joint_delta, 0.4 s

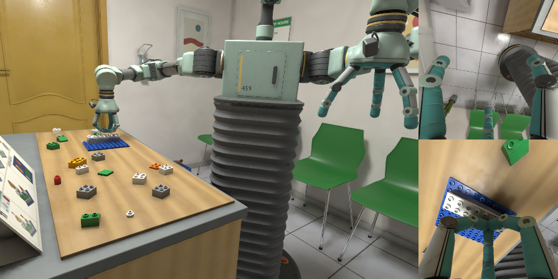R joints 98 127 -106 112 -129 100 -2, 108 -620 52, 0 0 -100, -74 67 0, 0, tips 0 -8 130, 8 4 130, -5 4 129. L joints 104 44 -87 102 -121 124 -74, 481 225 250, 0 0 -100, 0 -100 0, 142, tips 0 82 147, 71 -41 147, -71 -41 147. Torso joints 339. Base. Camera 1025 23 298, -95 -20 -23, -22 97 6

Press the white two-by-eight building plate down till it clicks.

R498483504482506501496509t500495503i503502503m494503503 L499500500501500500500500 B500500500
